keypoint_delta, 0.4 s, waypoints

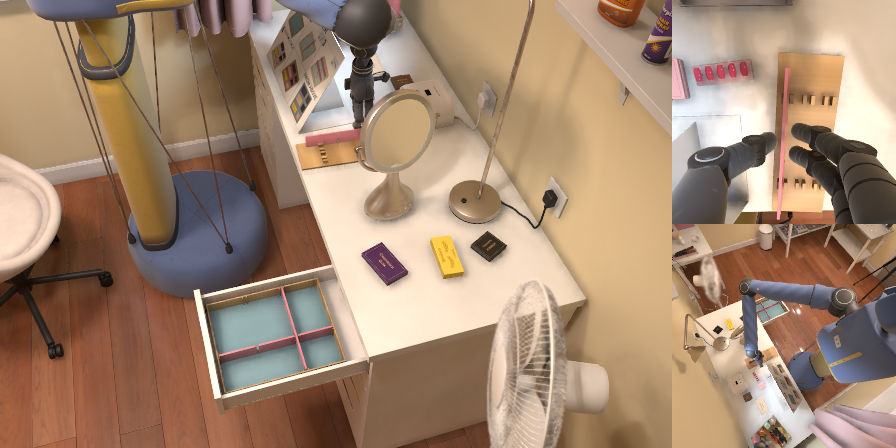R 96 1328 1500, 0 100 -1, 22 -1 -98, 15, tips 0 -20 177, 15 18 178, -15 17 178. Base. Camera 1558, 1 77 63, 100 -2 0

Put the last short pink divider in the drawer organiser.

R500551501498500505501500497t500500500i500500500m500500500
